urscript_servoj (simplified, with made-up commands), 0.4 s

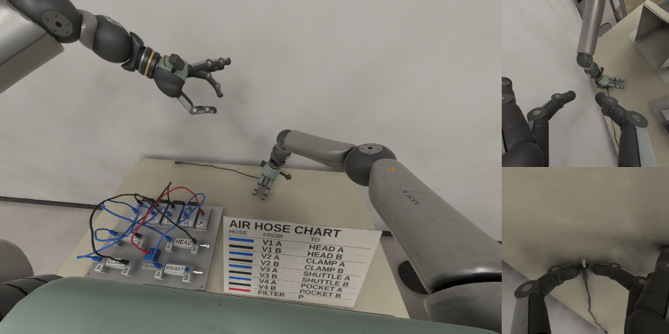R joints 78 5 -110 49 -55 10 -25, 644 -13 851, 5 23 -97, -96 28 1, 18, tips 0 -19 129, 23 104 128, 0 17 131, -23 100 131. L joints 110 62 -85 105 -56 35 119, 563 156 1320, 21 -76 -61, -74 29 -61, 30, tips 0 25 145, 23 -103 129, 0 -23 146, -23 -103 129. Torso joints 831. Base. Head 6 49. Camera 133 10 1554, 65 6 -76, 10 -99 0
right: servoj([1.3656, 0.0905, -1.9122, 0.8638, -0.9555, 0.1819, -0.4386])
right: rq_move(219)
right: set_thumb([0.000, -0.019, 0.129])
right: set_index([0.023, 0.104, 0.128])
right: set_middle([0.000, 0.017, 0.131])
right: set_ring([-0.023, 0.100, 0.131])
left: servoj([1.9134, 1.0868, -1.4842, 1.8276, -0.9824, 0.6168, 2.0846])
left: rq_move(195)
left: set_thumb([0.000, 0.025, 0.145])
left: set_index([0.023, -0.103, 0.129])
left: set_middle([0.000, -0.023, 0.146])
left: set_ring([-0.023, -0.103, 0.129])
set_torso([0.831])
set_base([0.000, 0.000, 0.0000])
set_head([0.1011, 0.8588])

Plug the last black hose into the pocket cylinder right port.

right: servoj([1.3641, 0.0927, -1.9124, 0.8683, -0.9519, 0.1770, -0.4385])
right: rq_move(255)
right: set_thumb([0.000, -0.013, 0.129])
right: set_index([0.023, 0.102, 0.129])
right: set_middle([0.000, 0.008, 0.131])
right: set_ring([-0.023, 0.103, 0.129])
left: servoj([1.9134, 1.0861, -1.4844, 1.8262, -0.9826, 0.6170, 2.0842])
left: rq_move(196)
left: set_index([0.023, -0.102, 0.129])
set_base([0.000, 0.000, -0.0003])
set_head([0.1025, 0.8564])
